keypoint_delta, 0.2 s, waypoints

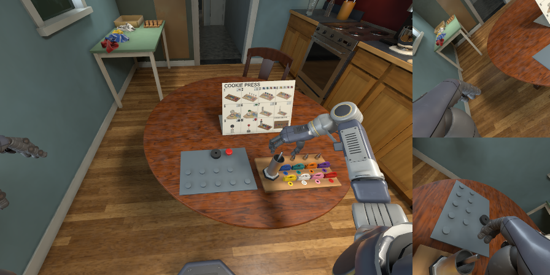R 313 527 416, -4 100 5, -98 -5 18, 66, tips 15 6 124, 24 87 125, 6 87 125, -10 40 66, -21 39 59. L -391 309 179, 0 100 0, 8 0 -100, 96, tips 15 12 123, 21 -106 124, 4 -106 125, -13 -107 122, -28 -104 102. Base. Camera 1472, 0 73 68, 100 0 0

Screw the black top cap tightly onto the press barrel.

R473476512496499502505500501t500500500i500500500m500500500r500500500l500500500 L500500500499500500499501500 B500501500
